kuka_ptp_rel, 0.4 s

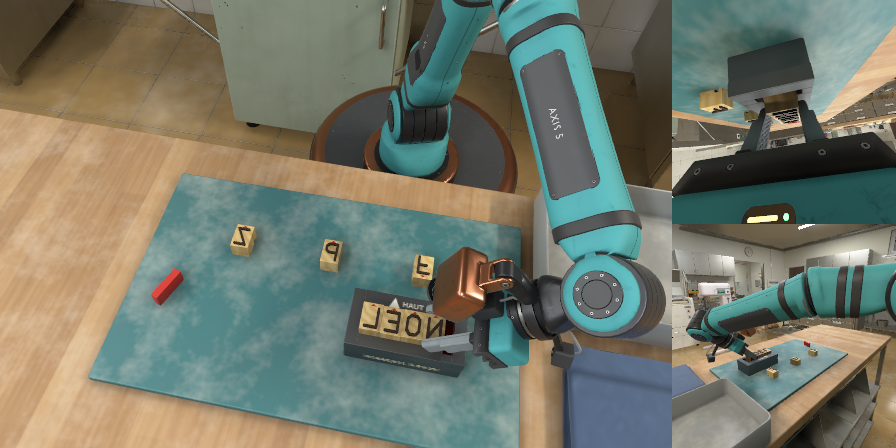R joints -24 15 91 -44 92 114, 757 138 77, 7 -72 -69, 100 10 0, 39. Camera 1080 98 745, -54 -17 -82, -30 95 1

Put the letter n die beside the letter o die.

PTP_REL {A1 -0.04, A2 0.00, A3 0.01, A4 -0.08, A5 0.05, A6 0.04}
GRIP(57.6)
